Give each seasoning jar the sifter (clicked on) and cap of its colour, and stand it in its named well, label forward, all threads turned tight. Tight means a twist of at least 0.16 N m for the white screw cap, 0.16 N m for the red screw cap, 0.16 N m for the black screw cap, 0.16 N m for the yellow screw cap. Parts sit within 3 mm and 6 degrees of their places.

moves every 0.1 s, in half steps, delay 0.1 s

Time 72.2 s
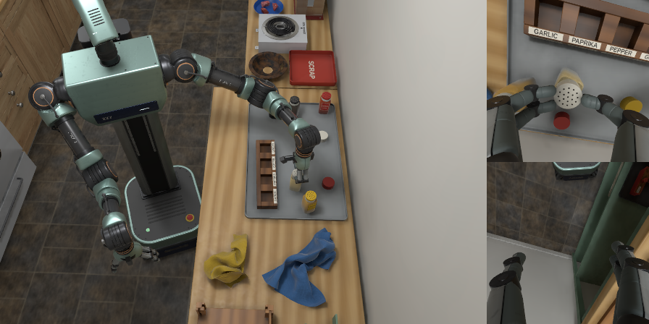C556 R399838373500600500595500530126t500425646i512574647m488574647e366804440 L544835460496600501485498599032t500526630i512477631m488477631e510794528

L497524503i500522488m500522488
L497530503
L498536501m500522489
L498534501
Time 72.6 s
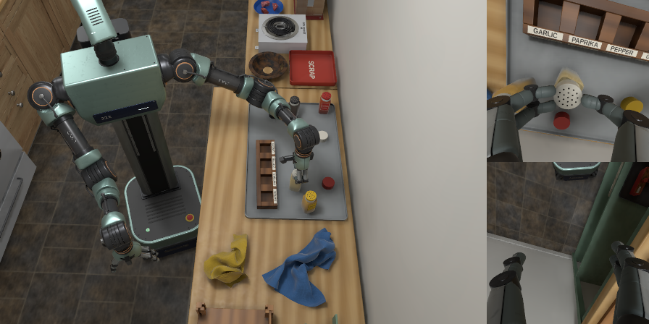C556 R399838373500600500595500530126t500425646i512574647m488574647e366804440 L544835460497600501485499599033t500526629i512476630m488477630e509794528

hold
L497526503
L497518503
L498508504
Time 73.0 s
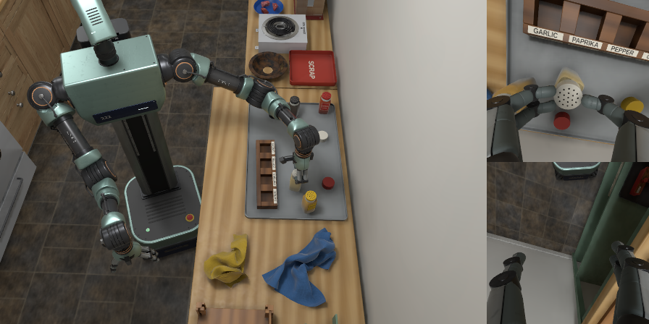C556 R399838373500600500595500530126t500425646i512574647m488574647e366804440 L544835460497600501485499599033t500527628i512477630m488477630e509794527

L497498503
L497492503
L497488503
L497486503
